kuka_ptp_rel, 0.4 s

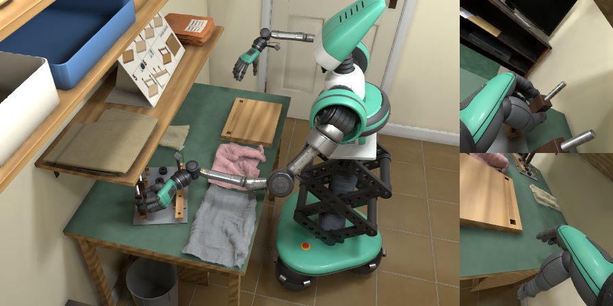R joints 32 74 -23 86 118 -65 -67, 509 -385 86, 10 16 -98, 50 84 18, 96, tips 15 -12 123, 21 104 125, 4 107 125, -12 107 121, -28 104 102. L joints 41 31 -15 67 -41 -57 159, 700 537 109, 92 29 -25, 29 -96 -2, 18, tips 16 -28 124, 21 -60 126, 5 -60 125, -13 -59 122, -27 -55 109. Torso joints 197. Base. Camera 133 1469 1286, 18 -72 -67, -97 -25 0

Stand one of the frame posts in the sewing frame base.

L: PTP_REL {A1 0.16, A2 0.41, A3 0.89, A4 2.37, A5 1.54, A6 -1.18, A7 -2.79}
L: GRIP(3.0)
